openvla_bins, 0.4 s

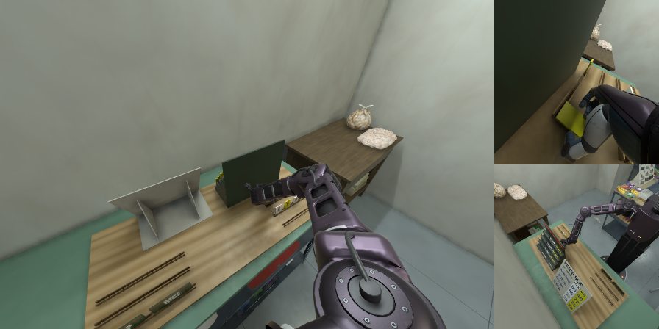R 86 182 835, -18 58 79, 81 -37 45, 31, tips 13 10 91, 13 69 92, 5 37 61, -8 34 54, -18 34 47. Base. Camera 686, 0 -78 -63

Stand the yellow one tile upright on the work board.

129 114 114 121 136 125 98 128 128 128 128 128 128 128 128 129 128 128 129 129 127 130 128 128 128
